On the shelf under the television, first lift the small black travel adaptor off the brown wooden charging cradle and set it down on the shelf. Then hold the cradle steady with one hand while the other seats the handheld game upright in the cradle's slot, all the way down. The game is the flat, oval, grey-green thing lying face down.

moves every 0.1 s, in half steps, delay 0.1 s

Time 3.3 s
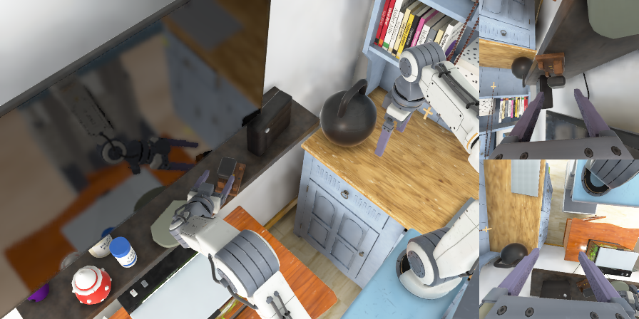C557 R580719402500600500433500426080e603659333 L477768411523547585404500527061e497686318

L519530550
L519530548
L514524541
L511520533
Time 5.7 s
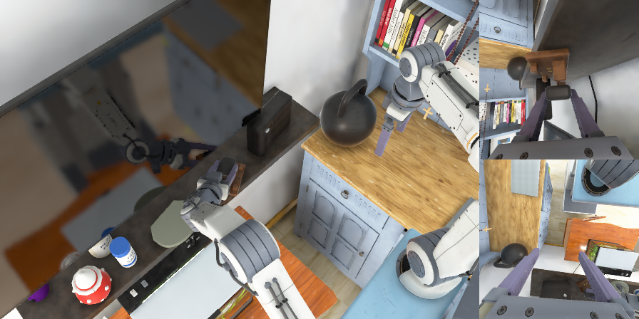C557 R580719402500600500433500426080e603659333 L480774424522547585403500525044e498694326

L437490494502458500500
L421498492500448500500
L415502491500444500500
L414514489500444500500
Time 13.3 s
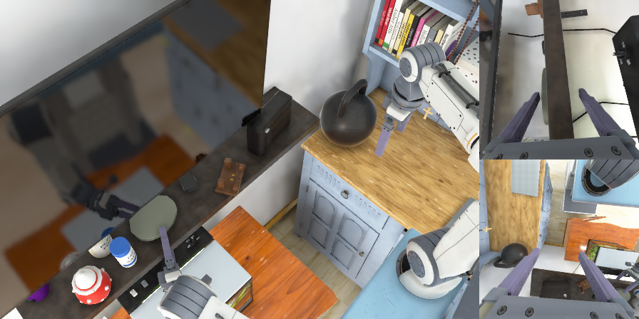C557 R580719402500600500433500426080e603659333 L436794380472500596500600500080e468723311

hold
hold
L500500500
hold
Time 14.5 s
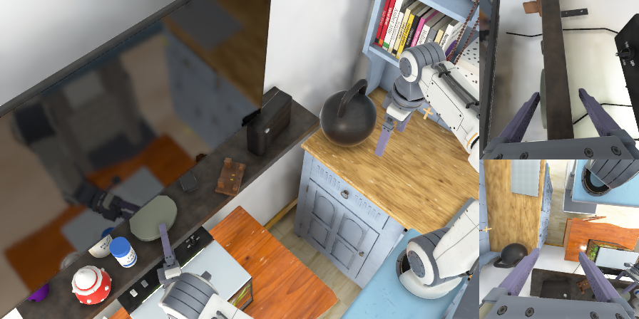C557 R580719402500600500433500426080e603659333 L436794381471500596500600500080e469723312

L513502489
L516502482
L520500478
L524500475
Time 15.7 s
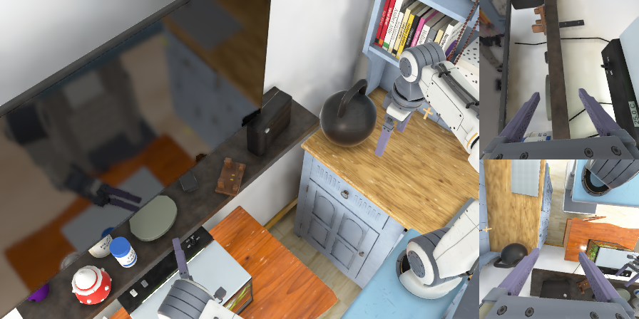C557 R580719402500600500433500426080e603659333 L446795370471500596500600500080e467722308

hold
hold
hold
L495496507
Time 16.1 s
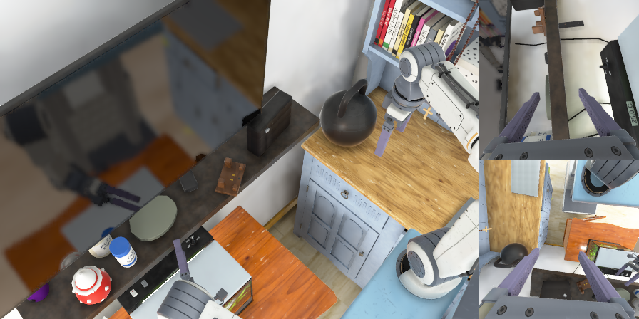C557 R580719402500600500433500426080e603659333 L447795370471500596500600500080e467722308

L487492513
L477490527
L467490536
L460494542
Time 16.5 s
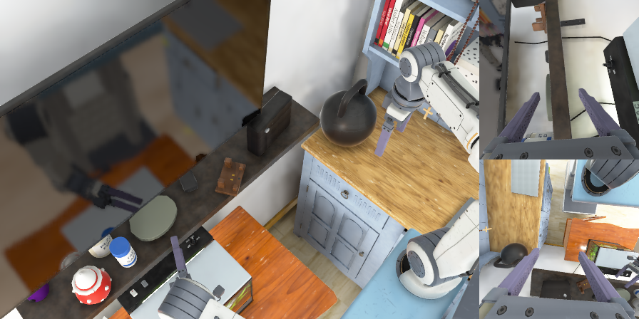C557 R580719402500600500433500426080e603659333 L444794373471500596500600500080e467721309

L457496547
L458502542
L464504538500498498500
L476506525
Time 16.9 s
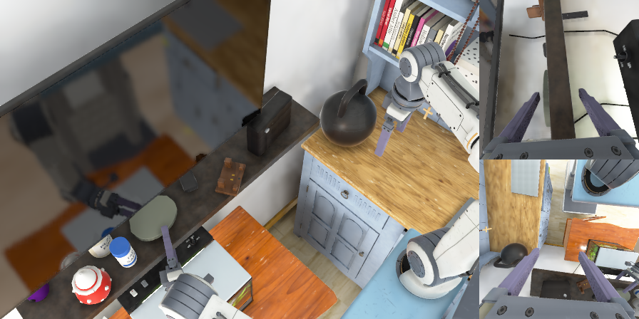C557 R580719402500600500433500426080e603659333 L437794380472500596500600500080e468722311

L487508513
hold
hold
hold
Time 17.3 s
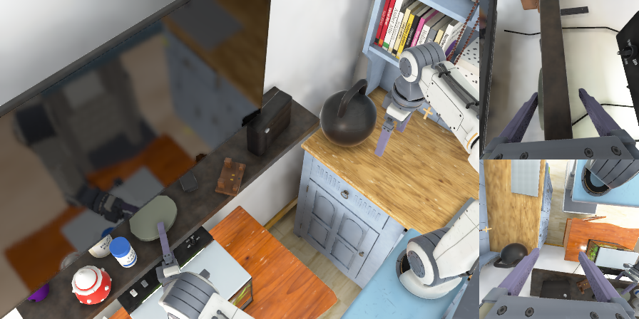C557 R580719402500600500433500426080e603659333 L435795383471500596500600500080e469724313

hold
L500502500
hold
L502502498
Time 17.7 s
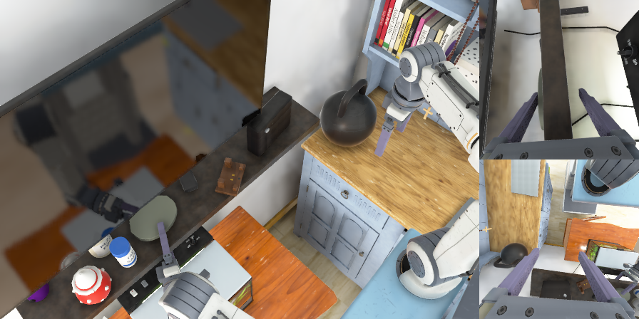C557 R580719402500600500433500426080e603659333 L435795383471500596500600500080e469724313

L504502496
L507504491498500500500
L513504487
L518504482
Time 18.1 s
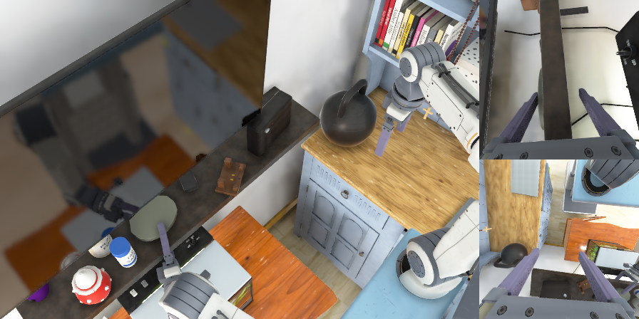C557 R580719402500600500433500426080e603659333 L435795382471500596500600500080e469724312

L522504478
L525504473
L527504471
L529504471
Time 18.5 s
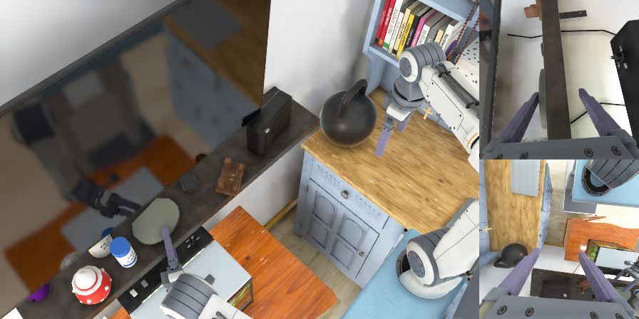C557 R580719402500600500433500426080e603659333 L439795378471500596500600500080e468723312

L529504471
L527504473
L526504475
L520504480
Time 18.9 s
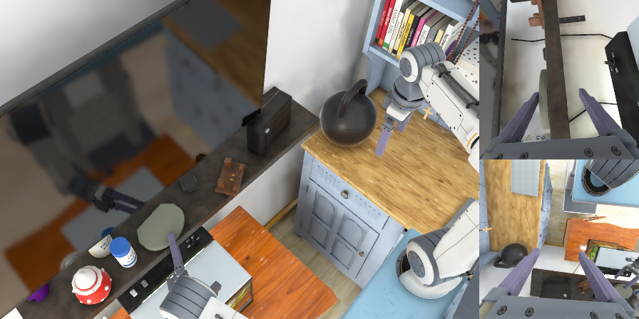C557 R580719402500600500433500426080e603659333 L443795374471500596500600500080e468722310

L515504486
hold
hold
L502502498
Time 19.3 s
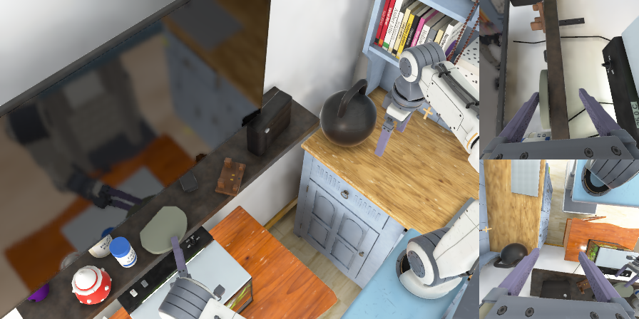C557 R580719402500600500433500426080e603659333 L445795372471500596500600500080e467722309

hold
hold
L504502498
L505502493
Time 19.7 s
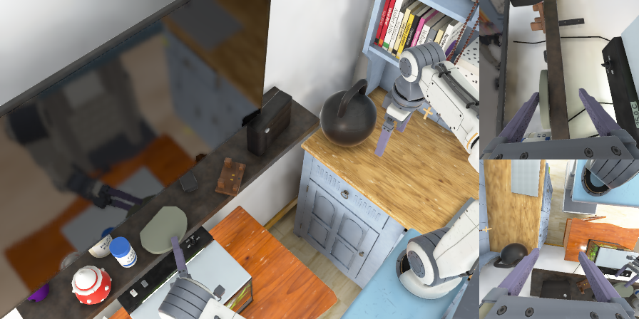C557 R580719402500600500433500426080e603659333 L445795372471500596500600500080e467722309

L509504491
L511502489
L511502489
L509502491
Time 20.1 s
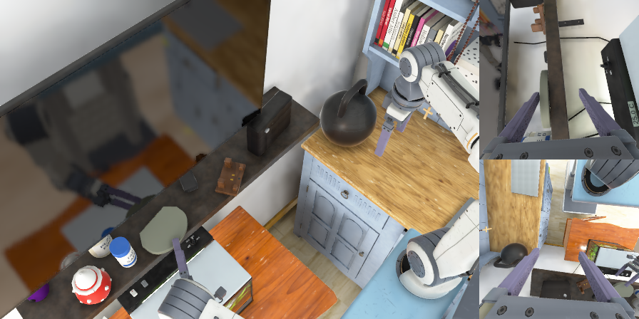C557 R580719402500600500433500426080e603659333 L446795371471500596500600500080e467722309

hold
L504502498
hold
hold
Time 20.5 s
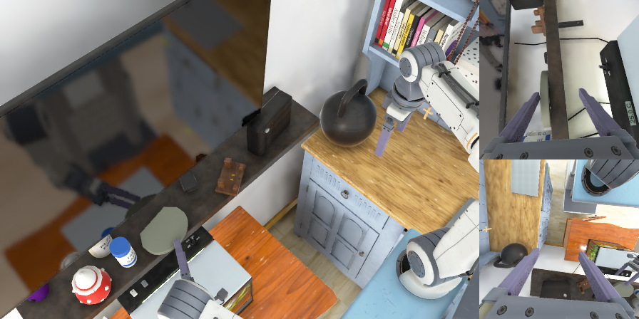C557 R580719402500600500433500426080e603659333 L447796370471500596500600500080e467722308

L502496498
L502492498502504498500
L505484493505512493500
L507478489511522489500
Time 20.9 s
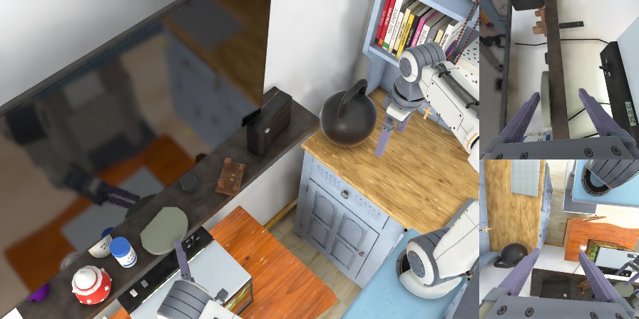C557 R580719402500600500433500426080e603659333 L447795370472500596501600500080e467722308

L510472483515536486500
L512470481517548486500
L510472479513556493500
L508474481506560499470
